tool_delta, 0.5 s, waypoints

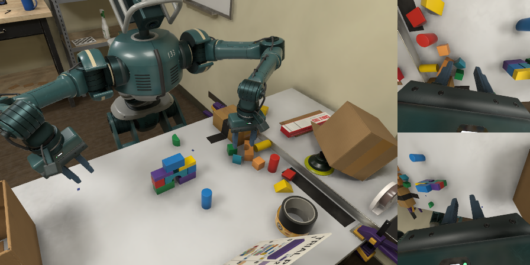R -293 506 465, 24 95 21, -71 32 -63, 28. L 154 611 700, 0 100 2, -98 1 -20, 50. Base. Camera 744, 0 63 78, 100 0 0

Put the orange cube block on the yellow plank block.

R500500500 L499429541500500457500 B500500500
